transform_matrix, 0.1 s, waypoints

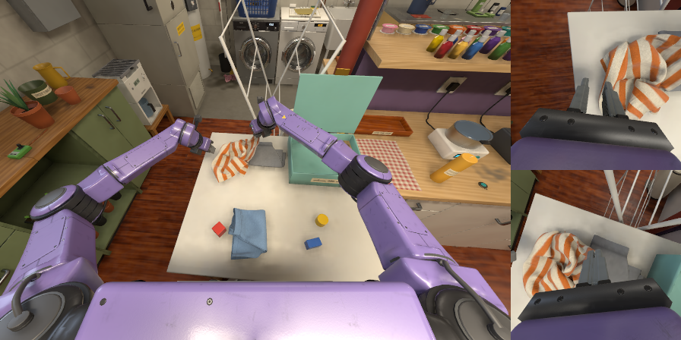R 698 -12 115, 43 20 -88, 43 -90 1, 2. L 645 209 71, 44 -16 -88, -33 -94 1, 27. Base. Head 0 55. Camera 122 0 651, 57 0 -82, 0 -100 0
right matrix: 0.793 0.434 0.427 0.698 0.385 -0.901 0.200 -0.012 0.471 0.006 -0.882 0.115; gripper: 0.002
left matrix: 0.832 -0.333 0.444 0.645 -0.291 -0.943 -0.161 0.209 0.472 0.005 -0.881 0.071; gripper: 0.027
base: 0.000 0.000 0.000
head: -0.001 0.959

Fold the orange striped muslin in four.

right matrix: 0.769 0.489 0.412 0.695 0.434 -0.872 0.225 0.033 0.470 0.005 -0.883 0.116; gripper: 0.001
left matrix: 0.851 -0.271 0.449 0.628 -0.237 -0.962 -0.133 0.251 0.468 0.007 -0.883 0.071
base: 0.002 0.000 -0.031
head: 0.001 0.959
